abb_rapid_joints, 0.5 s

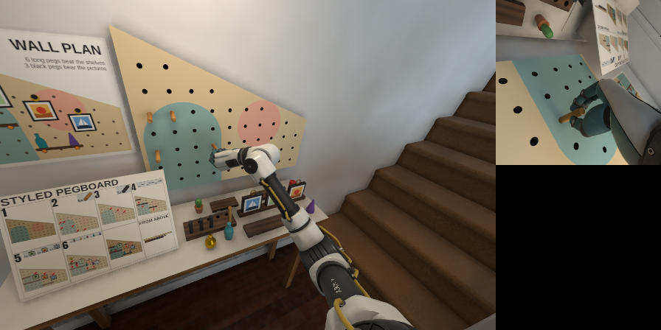R joints 36 43 105 59 -58 -122, 659 -393 310, 98 -21 -2, 17 85 -50, 6, tips 15 35 124, 24 56 125, 7 56 125, -10 43 55, -22 42 51. Torso joints 249. Base. Head -40 26. Camera 123 -64 647, 63 -57 -52, -64 -77 8
MoveAbsJ [35.5,42.6,104.8,59.1,-58.1,-122.1], vmax, fine, tool0;
g_MoveTo 6.4;
Set_thumb [15.3,34.9,123.8];
Set_index [24.2,56.1,125.2];
Set_middle [6.8,56.4,125.1];
Set_ring [-10.1,42.8,55.5];
Set_little [-21.9,42.1,50.5];
Set_torso [248.5];
Set_base [0.0,0.0,0.0];
Set_head [-39.8,26.2];

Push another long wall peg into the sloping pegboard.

MoveAbsJ [40.2,39.0,99.0,58.7,-60.1,-126.6], vmax, fine, tool0;
g_MoveTo 0.0;
Set_thumb [16.4,46.3,120.4];
Set_index [22.6,50.1,122.3];
Set_middle [6.3,49.9,122.3];
Set_ring [-10.2,42.6,55.7];
Set_little [-21.3,41.7,50.9];
